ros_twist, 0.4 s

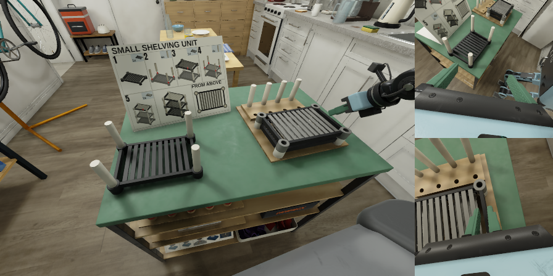R 516 -591 97, 57 -3 -82, -6 -100 0, 17. L 399 274 269, 22 -72 -66, -96 -29 -1, 110. Base. Head -17 46. Camera 214 -24 436, 66 -20 -72, -29 -96 0

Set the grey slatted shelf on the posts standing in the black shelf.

right_twist: {linear: {x: 0.009, y: 0.002, z: -0.055}, angular: {x: 0.00, y: 0.00, z: 0.00}}
right_gripper: {position: 0.017}
left_twist: {linear: {x: 0.000, y: 0.000, z: 0.000}, angular: {x: 0.00, y: 0.00, z: 0.00}}
left_gripper: {position: 0.110}
cmd_vel: {linear: {x: 0.000, y: 0.000}, angular: {z: 0.000}}
head: {pan: 0.00, tilt: 0.00}
